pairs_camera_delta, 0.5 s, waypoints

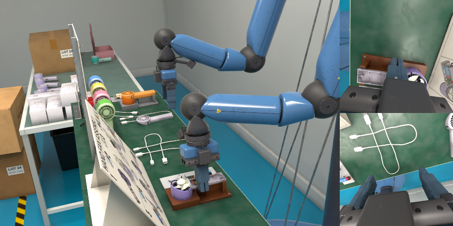R -3 -46 1291, 7 92 39, -19 -38 91, 94. L 91 200 976, 12 97 22, -96 17 -24, 2. Base. Camera 1398, -6 -92 -39

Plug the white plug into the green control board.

L: position x=+5 y=-12 z=+13 grip=-2 | base forward=+0 left=+0 turn_left=+0.0
